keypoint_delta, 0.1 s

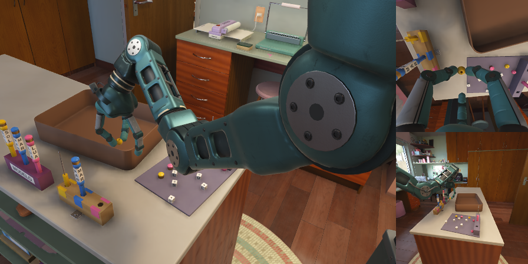R -176 459 621, 0 100 1, 93 0 36, 51, tips 0 -19 154, 14 8 153, -57 33 153. Base. Camera 614, 3 56 83, 100 -6 0

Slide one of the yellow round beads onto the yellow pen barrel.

R458480475502500505497500490t500501500i498499499m500500500
